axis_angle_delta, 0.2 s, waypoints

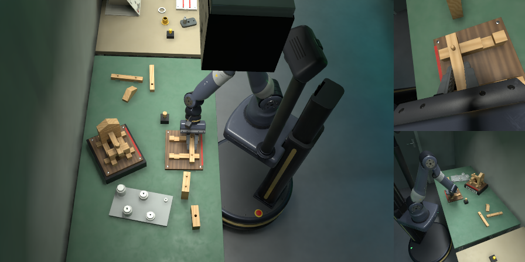R 216 351 39, -37 49 -79, 80 60 0, 22. Base. Camera -203 1100 1620, 24 -45 -86, -81 -58 8

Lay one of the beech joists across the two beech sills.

position: 0.0 0.0 -0.2; rotation: -0.57 0.77 -0.28 0.4; gripper: 3.9
base: 0.0 0.0 0.0
